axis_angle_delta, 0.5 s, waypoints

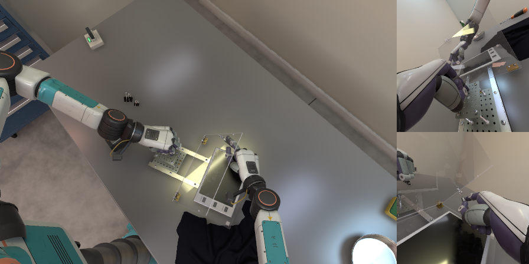R 542 -27 42, -10 57 -82, 70 62 35, 0, tips 33 78 94, 28 113 114, 5 29 74, -8 26 69, -19 29 65. L 409 100 70, 16 -30 -94, -66 67 -33, 0, tips 21 -44 80, 19 -41 115, 6 -36 87, -9 -31 78, -20 -32 71. Camera 362 -181 886, 18 32 -93, 76 -64 -8

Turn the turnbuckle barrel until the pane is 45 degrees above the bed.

right position: -2.0 -1.2 0.1; rotation: -0.31 -0.22 0.93 0.2; thumb: 0.1 0.0 0.0; index: 0.1 -0.3 0.1; middle: 0.0 0.0 0.0; ring: 0.0 0.0 0.0; little: 0.1 0.0 0.0
left position: 0.1 0.2 -1.0; rotation: 0.80 0.36 0.49 0.6; thumb: 0.0 0.0 0.0; index: -0.2 -0.8 0.4; middle: 0.1 0.0 0.0; ring: 0.0 0.0 0.0; little: 0.0 0.0 0.1
